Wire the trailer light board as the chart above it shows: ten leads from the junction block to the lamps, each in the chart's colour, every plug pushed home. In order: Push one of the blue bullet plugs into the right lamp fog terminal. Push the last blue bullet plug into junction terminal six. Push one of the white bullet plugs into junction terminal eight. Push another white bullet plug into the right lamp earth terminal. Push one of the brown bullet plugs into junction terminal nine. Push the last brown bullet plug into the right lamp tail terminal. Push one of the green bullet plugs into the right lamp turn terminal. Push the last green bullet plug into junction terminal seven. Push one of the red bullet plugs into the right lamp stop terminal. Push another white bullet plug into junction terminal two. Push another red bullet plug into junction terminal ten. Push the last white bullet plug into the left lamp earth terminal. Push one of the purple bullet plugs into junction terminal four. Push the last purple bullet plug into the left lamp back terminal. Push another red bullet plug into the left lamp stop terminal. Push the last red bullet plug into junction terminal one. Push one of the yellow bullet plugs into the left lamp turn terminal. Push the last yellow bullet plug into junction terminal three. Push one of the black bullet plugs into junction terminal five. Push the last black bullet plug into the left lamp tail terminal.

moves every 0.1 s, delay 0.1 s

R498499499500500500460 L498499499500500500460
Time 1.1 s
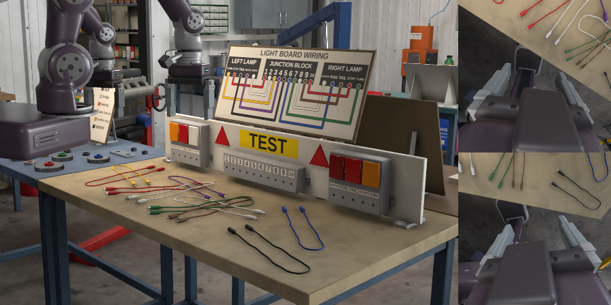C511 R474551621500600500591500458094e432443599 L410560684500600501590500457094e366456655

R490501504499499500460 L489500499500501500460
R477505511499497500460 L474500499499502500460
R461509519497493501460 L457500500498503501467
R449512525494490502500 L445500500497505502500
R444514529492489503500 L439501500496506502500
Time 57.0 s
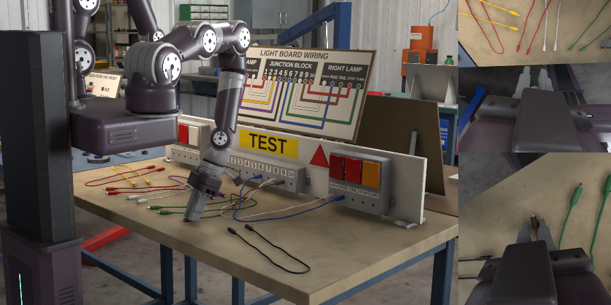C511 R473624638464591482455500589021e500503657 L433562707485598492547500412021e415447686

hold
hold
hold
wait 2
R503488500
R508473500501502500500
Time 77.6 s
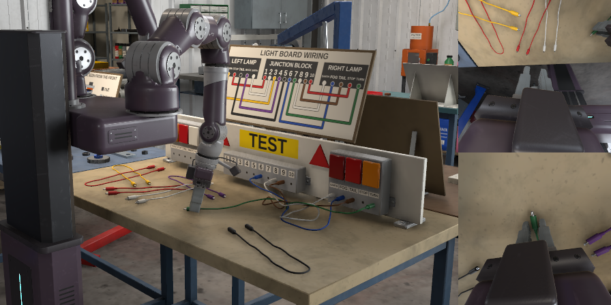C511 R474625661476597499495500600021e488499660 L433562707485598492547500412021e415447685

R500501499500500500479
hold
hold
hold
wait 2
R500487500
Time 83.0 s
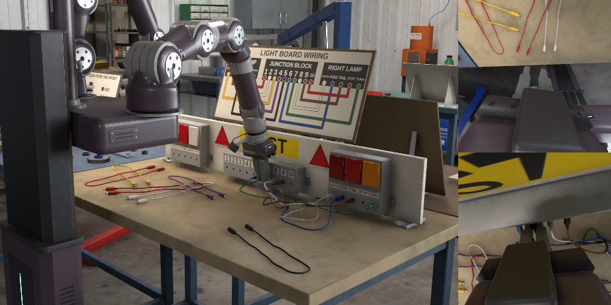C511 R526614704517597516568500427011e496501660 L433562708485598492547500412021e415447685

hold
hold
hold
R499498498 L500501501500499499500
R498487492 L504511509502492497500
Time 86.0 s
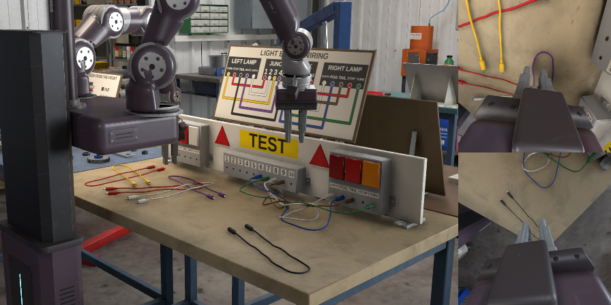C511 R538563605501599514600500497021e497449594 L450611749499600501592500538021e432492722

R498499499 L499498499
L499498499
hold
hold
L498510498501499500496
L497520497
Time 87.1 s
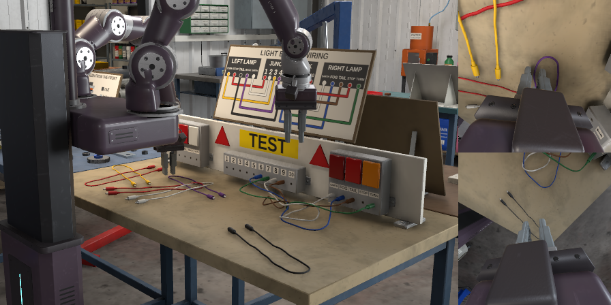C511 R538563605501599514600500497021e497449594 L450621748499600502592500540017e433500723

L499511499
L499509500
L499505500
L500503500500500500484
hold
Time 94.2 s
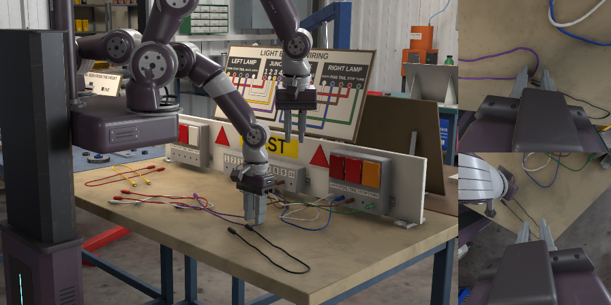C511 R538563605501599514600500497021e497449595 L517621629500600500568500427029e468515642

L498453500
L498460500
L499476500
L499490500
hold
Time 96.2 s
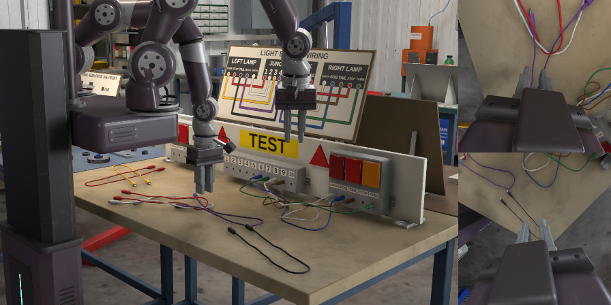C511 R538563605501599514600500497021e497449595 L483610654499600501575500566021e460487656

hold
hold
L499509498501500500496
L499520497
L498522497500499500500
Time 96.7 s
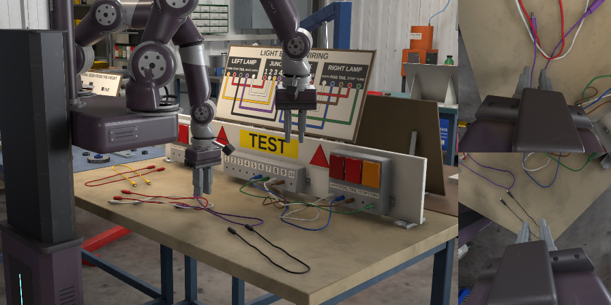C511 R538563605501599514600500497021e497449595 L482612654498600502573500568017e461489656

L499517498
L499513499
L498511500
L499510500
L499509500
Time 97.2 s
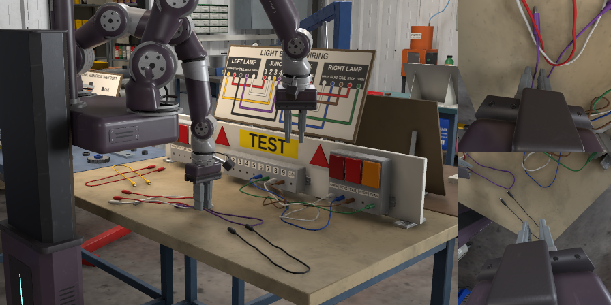C511 R538563605501599514600500497021e497449595 L482622653498600502573500569017e464497655

L499507500
L499504500
L499502500
L498500500
hold
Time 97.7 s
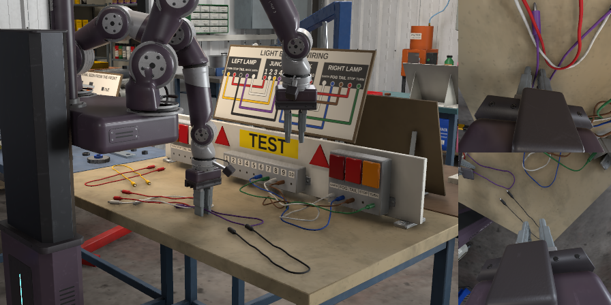C511 R538563605501599514600500497021e497449595 L482625653498600502573500569017e464501655

L498499500500500500483
hold
hold
hold
hold
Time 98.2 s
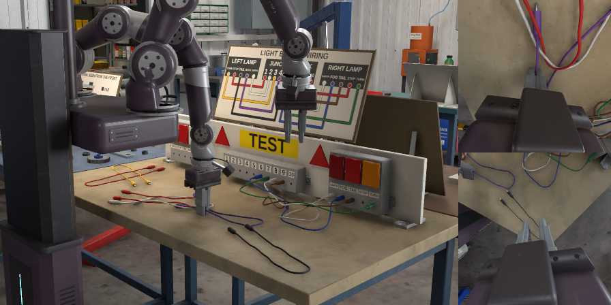C511 R538563605501599514600500497021e497449595 L482625653498600502573500569003e464501655

hold
L503492496
L508484491
L513482485
L515486481
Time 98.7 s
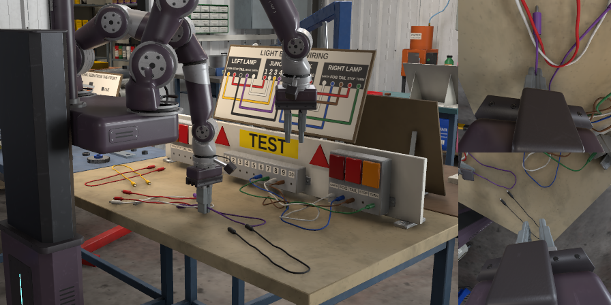C511 R538563605501599514600500497021e497449595 L484621651498600502573500569003e464497652

L514492476
L511497473
L503505473
L498511475
L496513483
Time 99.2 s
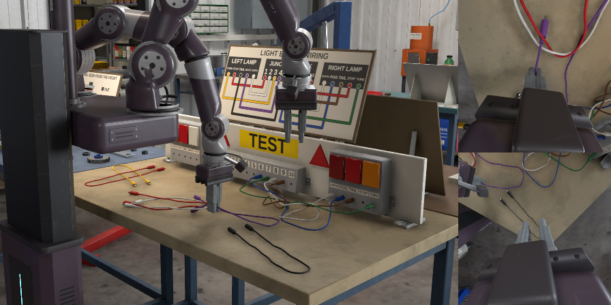C511 R538563605501599514600500497021e497449595 L490620637498600502573500569003e463500643

L497512490500500499518
L498507496
L498502499
hold
L499498500
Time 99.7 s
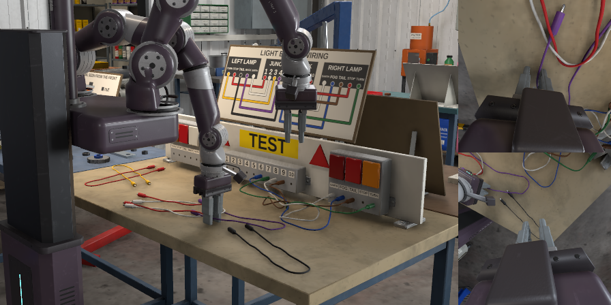C511 R538563605501599514600500497021e497449595 L489624634499600502573500569021e463503641

L499491500
L498484501
L493480505501498502500
L487480510502494504500
L478482516504490506500
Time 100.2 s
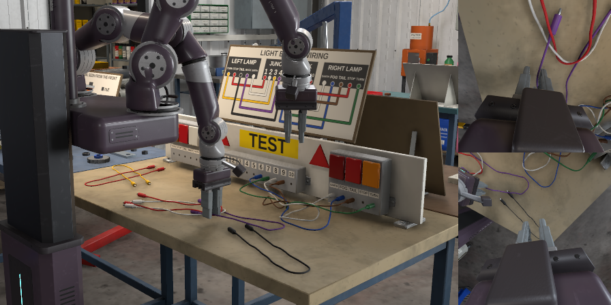C511 R538563605501599514600500497021e497449595 L488619634498600502572500569021e462498641

L471484521506488507500
L468486524507487509500
L469488524507487509500
L474492519506489507500
L481494514504492505500
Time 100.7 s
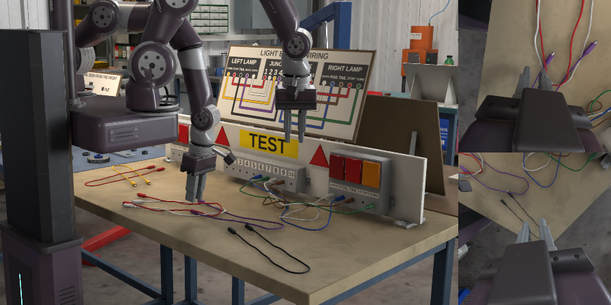C511 R538563605501599514600500497021e497449595 L473611646483598510554500584021e460489646

L490497507502496503500
hold
hold
hold
hold
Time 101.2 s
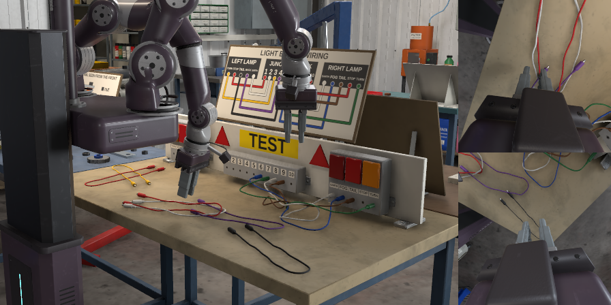C511 R538563605501599514600500497021e498449595 L470610649479597512549500587021e460488647

hold
hold
hold
hold
R497500502 L497497501
R487503510500499500500 L492487508500503499500
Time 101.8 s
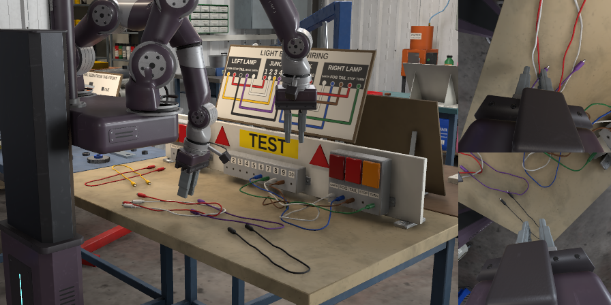C511 R538563605501599514600500497021e497449595 L470610649479597512549500587021e460488647

R475508520500497500500 L486474516499507498500
R464512530501494500500 L477464525496515495500
R456515537502491500500 L470460532494523493500
R452516540503490500500 L467459536493528492500e467452532
R452517540504490500500 L468461536492530493500e469456535
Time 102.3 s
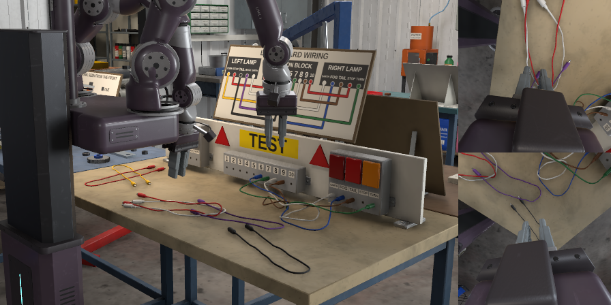C511 R522570619499599515600500507021e494450604 L460594661491599510570500571021e447467659

R453517539504490500500e492507511 L472467532493528496500e473464534
R453517539505490501500e480515521 L476473528495524498500e481471530
R453517540505489501500e473519519 L481478524497520499500
R453517541505488502500e470521517 L483483520498518500500
R452516541506487502500e472521516 L485485519499517500500e483487515
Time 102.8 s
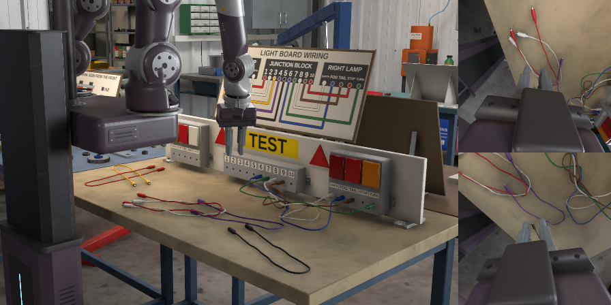C511 R500579638496598520597500523021e486456614 L449580675500600501593499536021e438453672

R452517541506487502500e473522515 L486485520500518500500e474488511
R452517540506488502500e475523515 L481482525500524501500e464487511
R452516540506488503500 L477478531499530501500
R452516541506487503500 L475480535500533500500
R452516541505487503500 L476483537500534500500
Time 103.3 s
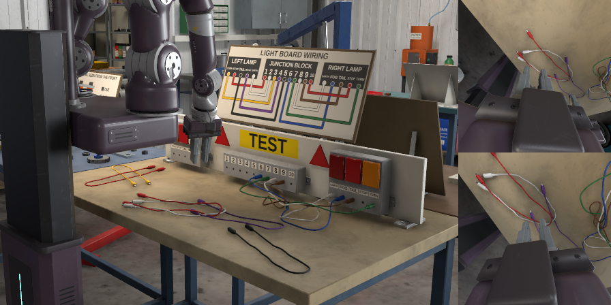C511 R473590661487596526589500546021e470470627 L438570690501600500600499490021e420445681

R452517541505488503500 L477486537500534501500
R453517541505489504500 L477488538501534501500
R454517540505489504500 L477490540501535501500
R454517540504489503500 L477492541501535500500
R454519540504490503500e478526531 L477494541502533499500
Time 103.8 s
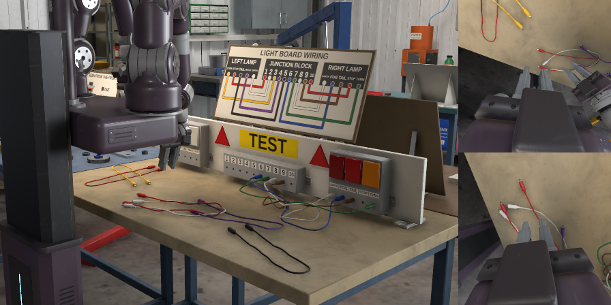C511 R451599680477593528578500562021e461481637 L427564708501600499579499438021e409443686

R456520538503490503500 L478496540503531498500
R467518529503492502500 L479498539504529497500
R478514519502495501500 L481500538504528496500
R489507509 L482501535503528495500
L484501533502528495500
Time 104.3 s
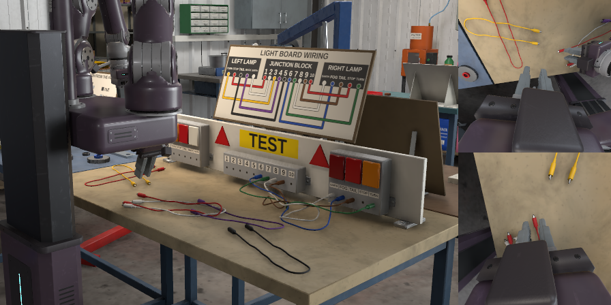C511 R431609697471592526568500574021e451493651 L416562730507600501533499406021e401445695

L487501527502524496500
L491501519502518497500
L495501510501510498500
hold
hold
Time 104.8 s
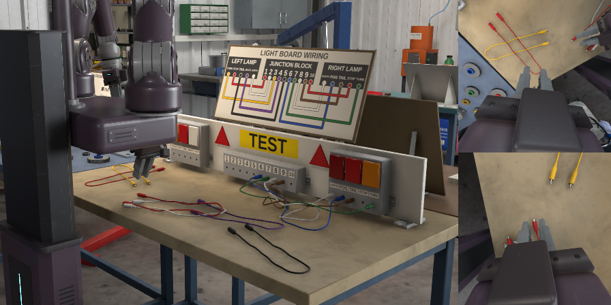C511 R431610698470592527567500574021e451494652 L410563742515599499496499400021e397449703

hold
hold
hold
R501500499 L501499498
hold
R501499498 Le501503493
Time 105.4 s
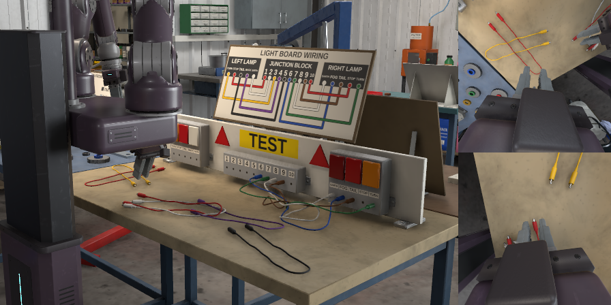C511 R431610698470592527567500574021e451494652 L410563742514599499496500400021e397449704

L501498498
hold
R500500499 L500499498
R503509494500498500500
R506519489500496500500
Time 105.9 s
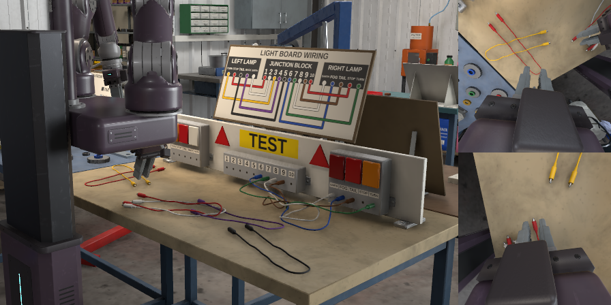C511 R431610698470592527567500574021e452496652 L410563742514599499496500400021e397449703

R506525489501496500500
R504526493
R502522496
R501515497500500500500
R500508499
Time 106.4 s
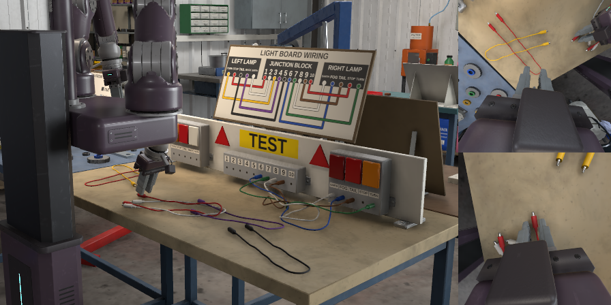C511 R433622694469591526564500577021e453506651 L410563742514599499496500400021e397449703

R500504499
R500502499
R500501498500500500479
hold
hold
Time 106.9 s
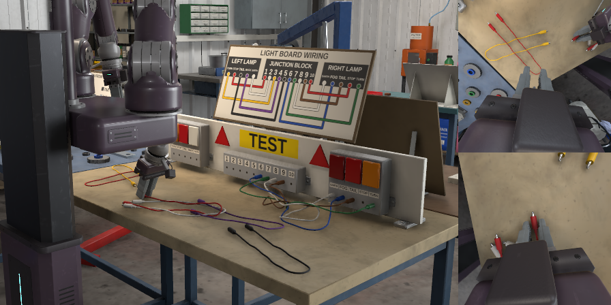C511 R433624694469591526564500577011e453508651 L410563742514599499496500400021e397449703

hold
hold
hold
R505487497
R512473494
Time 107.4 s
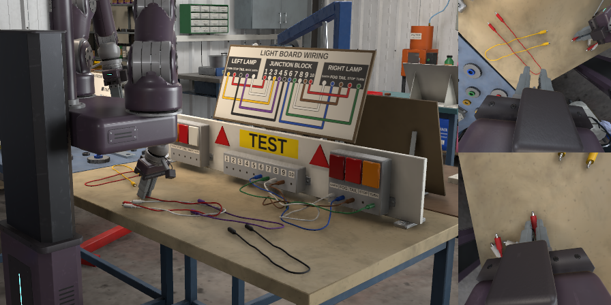C511 R433624694468591526564500577011e454508651 L410563742514599499496500400021e397449703

R525464489
R538463482
R547468478e531466488 Le499500500
R552474477e534472489 Le499500500
R554480476e535478488 Le500501500
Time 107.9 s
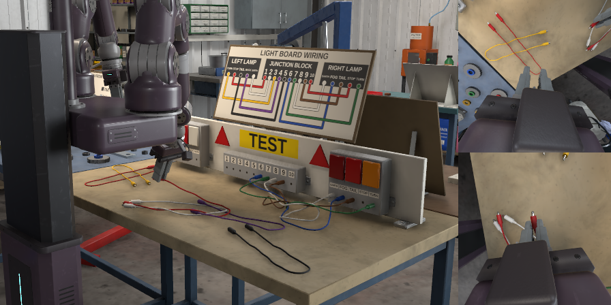C511 R448608688468591526564500577011e464492645 L410563742515599499496500400021e397449703

R555484476e535483486
R556487475e536486485 Le500499501
R557488474500502499500e536488484 Le500500499
R557491473499508499500
R558492473499514499500
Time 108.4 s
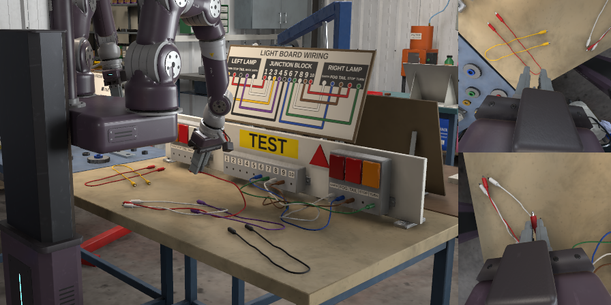C511 R477600676468591527564500576011e483483637 L410563742515599499496500400021e397449704

R558494473499519499500
R558495474499523499500
R559498474499526499500
R560500474500528499500
R560501473500530499500
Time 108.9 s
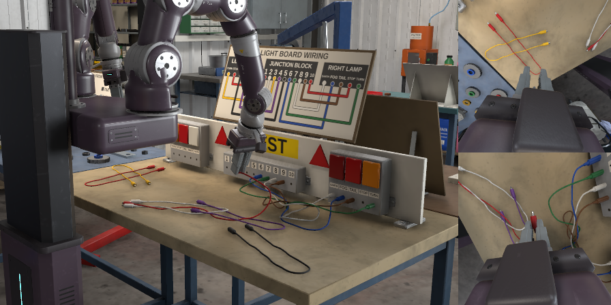C511 R508597663480591536587500549011e497481624 L410563742515599499496500400021e397449703

R560502473499531499500
R560504473499532500500
R560506473500532499500
R561508473500532499500e523511486 Le500500499
R561509474500532499500
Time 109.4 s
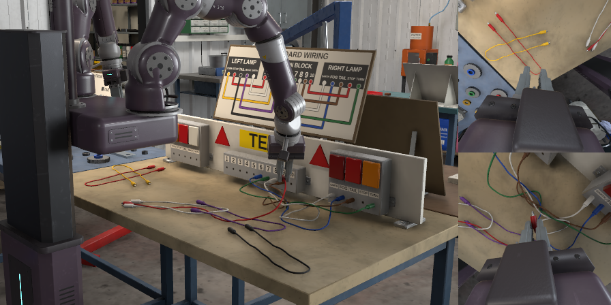C511 R539599649501591541600501496011e509485613 L410563742514599499496500400021e397449703

R560511475499533499500
R560512476499532499500
R559517480500532499500
R555520484500530499500
R540519492500521498500
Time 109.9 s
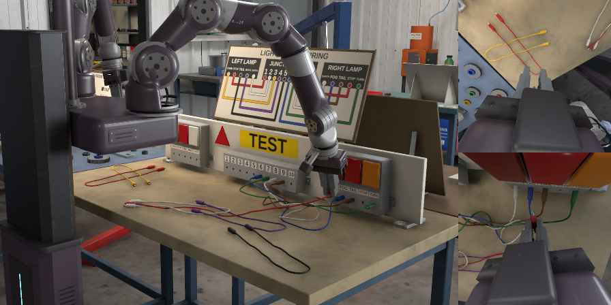C511 R573608637524592532579501438011e525498609 L410563742514599499496500400021e397449703

R524514498500512498500
R511506501
R503501500
hold
hold
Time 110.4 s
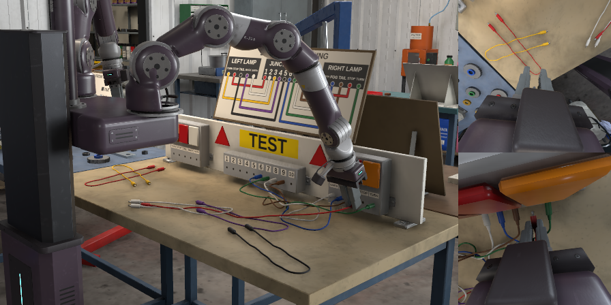C511 R582613636530591528568500427011e527503609 L410563742514599499496500400021e397449703

hold
hold
hold
hold
hold
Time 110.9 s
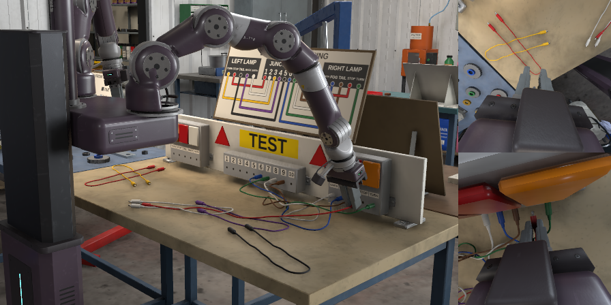C511 R583613636530591528568500427011e527503610 L410563742514599499496500400021e397449703

hold
R503498503
R506498506
R506498507
R506499506
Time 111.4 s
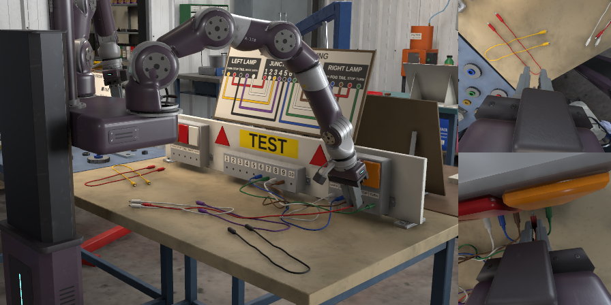C511 R584613637530591528568500427011e528503610 L410563742514599499496500400021e397449703

R506499506
R508498507
R510496508500500499500
R511495509
R511497509
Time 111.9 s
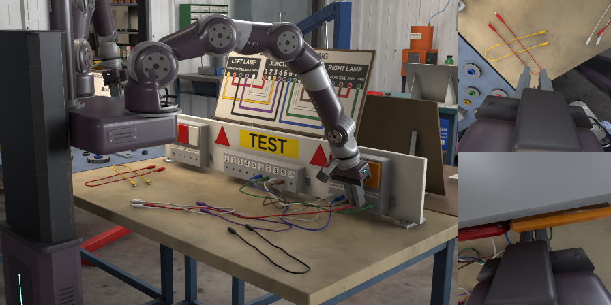C511 R586613639529592527568500427011e530504613 L410563741515599499496500400021e397449703

R509501507
R509502507
R508501506
R504499502
R500497499
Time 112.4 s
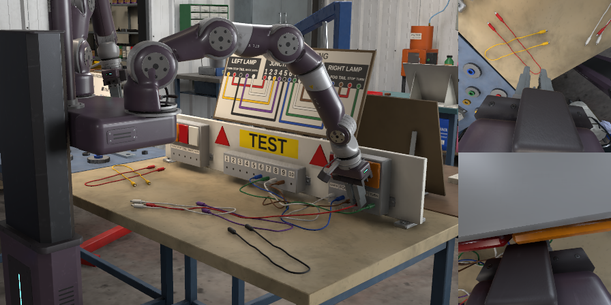C511 R587614640529592527568500427011e531505613 L410563741515599499496500400021e397449703

R500497499
hold
hold
R500497500501500499513
hold
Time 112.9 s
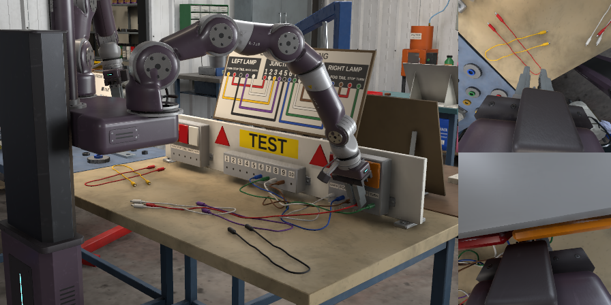C511 R587613640530592527568500427011e530505613 L410563742514599499496500400021e397449703

R499498499500500500500
R499499499
hold
hold
hold
hold
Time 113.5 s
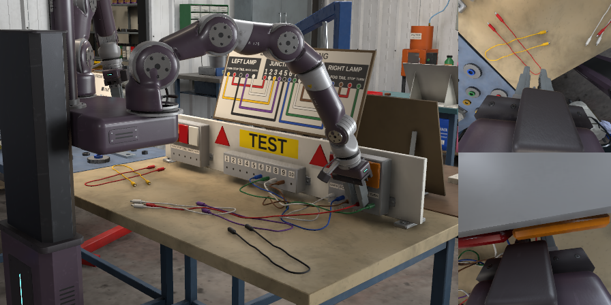C511 R587613640530591527568500427024e530504612 L410563742514599499496500400021e397449703

hold
R498499500
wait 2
R499499499
hold
R495493498500500500497
R489481496
R480476495501493499500
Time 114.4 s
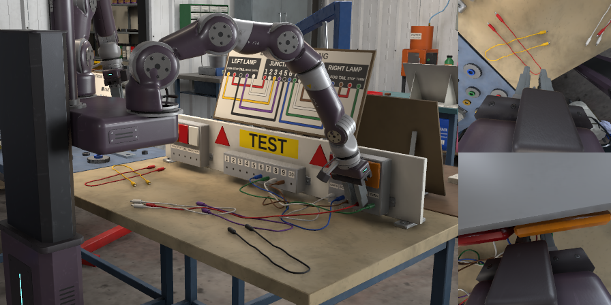C511 R586611640530591527568500427021e528500612 L411563742514599499496500400021e397449703

R470479496503481498500e486478488
R461487499505470497500
R455494502507461496500
R452500504507456497500
R453502505505454499500
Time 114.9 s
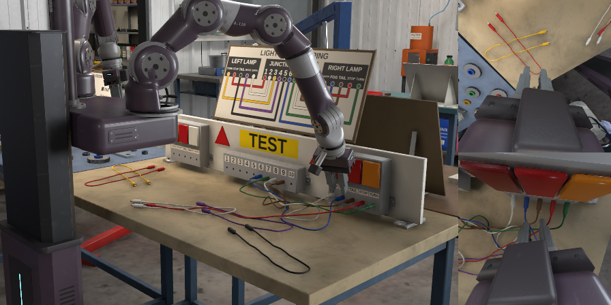C511 R570603639521588543591499458021e522494606 L410563742514599499496500400021e397449703

R455503505503453501500
R457503504501452501500
R456503503499452501500
R455502504498453500500
R455503504494455496500
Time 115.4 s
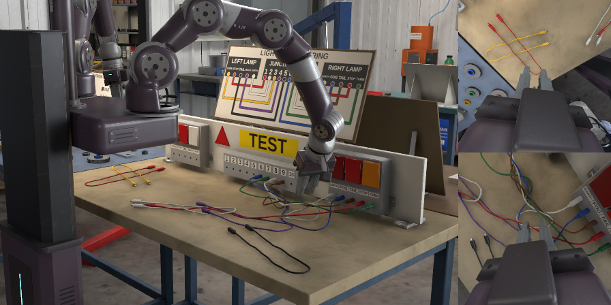C511 R548605642480586548592499540021e522497606 L411563742514599499496500400021e397449703

R457503504488458489500
R459504504484462481500
R462506503483465474500
R468508503487472475500
R477509504493481482500
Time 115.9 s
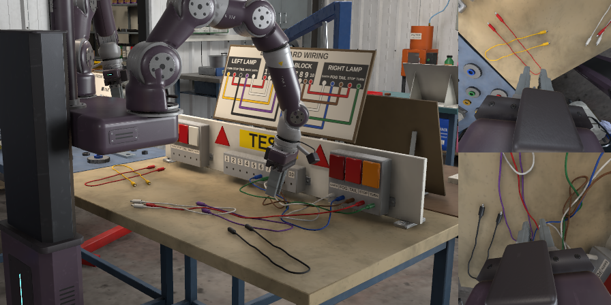C511 R526608643482598509541500591021e511489623 L410563742514599499496500400021e397449703

R486508503497489490500
R494504501
hold
hold
hold
